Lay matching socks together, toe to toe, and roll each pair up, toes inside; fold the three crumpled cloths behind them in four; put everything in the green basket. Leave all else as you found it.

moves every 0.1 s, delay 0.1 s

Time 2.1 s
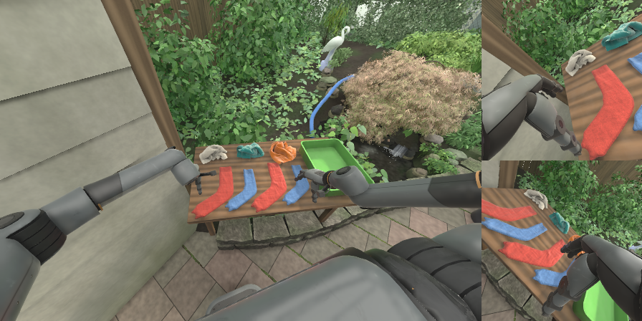C547 R575645349500600501467500594096t517487622i529606624m506607625r482607621e622534276 L453650361500600500533500406096t517513622i529394624m506393625r482393621e404573274

hold
B500500497
B501500490
B502500479
R501500500 B503500468
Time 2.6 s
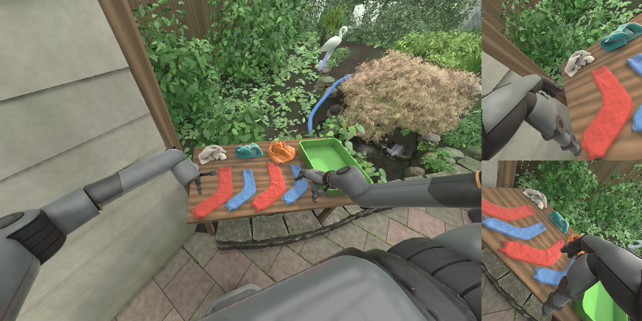C547 R575645349500600501467500594096t517487622i529606624m506607625r482607621e622534277 L453650361500600500533500406096t517513622i529394624m506393625r482393621e404573273

L502500501 B504500459
B504500451
R501501499 B505500443
R501500499 B506500437
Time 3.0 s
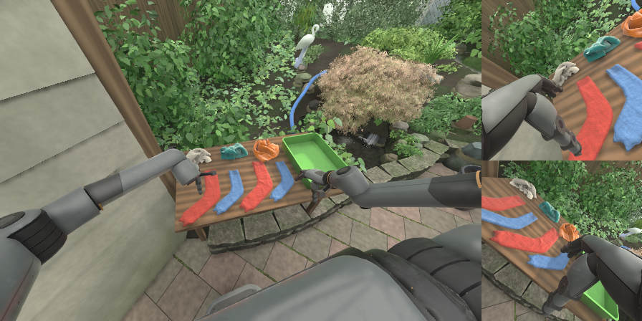C547 R576645349500600500467500594096t517487622i529606623m506607625r482607621e621534278 L453650361500600500533500406096t517513622i529394624m506393625r482393621e403573271

L501499499 B506500431
L501500500 B506499426
R501500499 B507499422
B508499420
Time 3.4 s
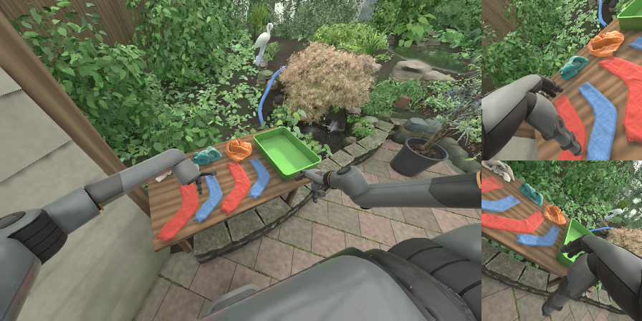C547 R576645349500600500467500594096t517487622i529606623m506607625r482607621e621534279 L454650361500600500533500406096t517513622i529394624m506393625r482393621e403573271

B507499419
B507499419
B507499420
B507499424
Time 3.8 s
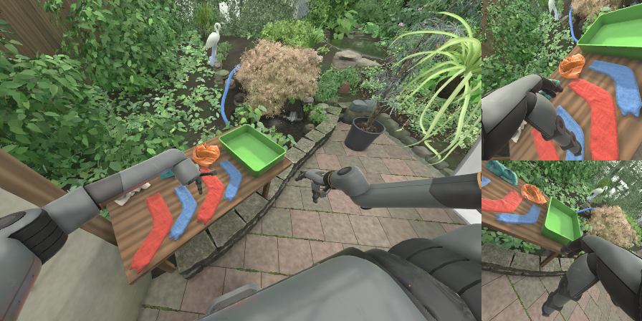C547 R576645349500600500467500594096t517487622i529606623m506607625r482607621e620534278 L454650361500600500533500406096t517513622i529394624m506393625r482393621e403573271

B507499428
B506499434
B505499440
R499499500 B504500448
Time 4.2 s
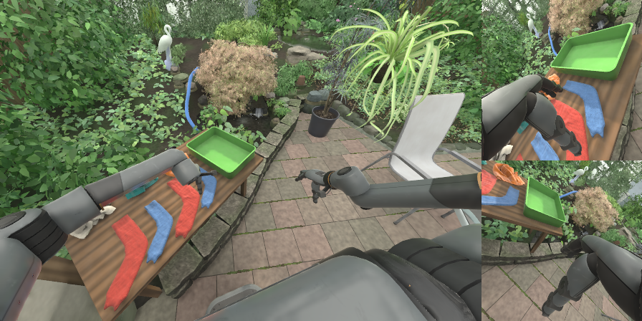C547 R576645348500600500467500594096t517487622i529606623m506607625r482607621e621534277 L453650361500600500533500406096t517513622i529394624m506393625r482393621e403573271

B504500456
L499499499 B503500465
R498500500 B503500474
L498500500 B502500484
